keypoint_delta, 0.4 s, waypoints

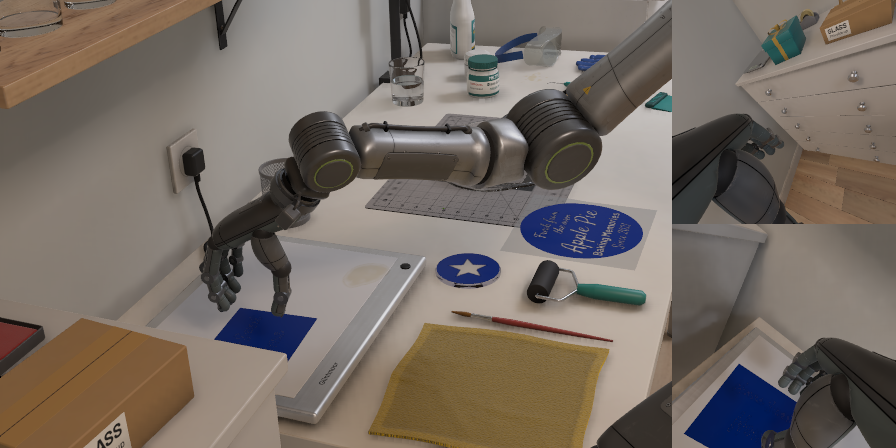R -158 664 1117, -1 100 1, -94 -1 34, 58, tips 18 18 148, 25 93 149, 5 93 149, -15 95 145, -33 97 130. L 177 515 491, 0 100 0, 93 0 37, 114, tips 18 13 147, 25 -124 148, 5 -124 149, -15 -125 145, -33 -123 122. Camera 751, -3 45 89, 100 7 0

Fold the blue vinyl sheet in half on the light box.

R500532499505500499496500502t500500500i500500500m500500500r500500500l500500500 L500500500500500500500500500
